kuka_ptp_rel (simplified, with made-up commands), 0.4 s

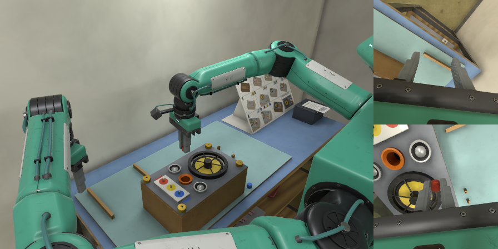R joints 108 2 -99 83 -71 85 -1, 551 112 190, 0 0 -100, 98 -18 0, 16. L joints 110 63 -100 88 99 -99 -42, 602 464 221, 0 -1 -100, 92 40 0, 56. Torso joints 546. Base. Camera 15 618 716, 62 -59 -51, -69 -72 0

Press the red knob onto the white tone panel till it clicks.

R: PTP_REL {A1 -1.19, A2 -12.22, A3 0.86, A4 -9.84, A5 0.07, A6 0.18, A7 2.64}
R: GRIP(0.3)
L: PTP_REL {A1 0.01, A2 -0.03, A3 0.00, A4 0.04, A5 0.00, A6 -0.01, A7 0.07}
